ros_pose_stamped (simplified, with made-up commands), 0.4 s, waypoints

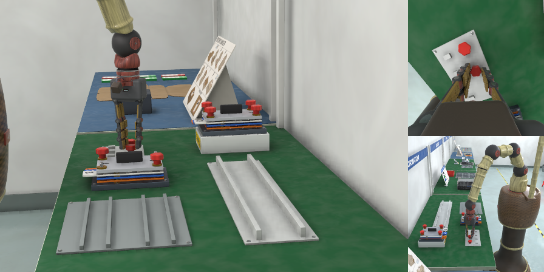R 487 322 840, 0 -1 -100, 93 -37 0, 29. Base. Camera 469 -1563 1277, 12 97 -22, 99 -12 -2
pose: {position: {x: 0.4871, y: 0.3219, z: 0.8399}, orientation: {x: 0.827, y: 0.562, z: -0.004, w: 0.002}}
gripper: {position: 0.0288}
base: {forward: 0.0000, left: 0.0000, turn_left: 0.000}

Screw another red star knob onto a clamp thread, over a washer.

pose: {position: {x: 0.4859, y: 0.3163, z: 0.8872}, orientation: {x: 0.819, y: 0.573, z: -0.004, w: 0.002}}
gripper: {position: 0.0209}
base: {forward: 0.0001, left: 0.0000, turn_left: 0.000}
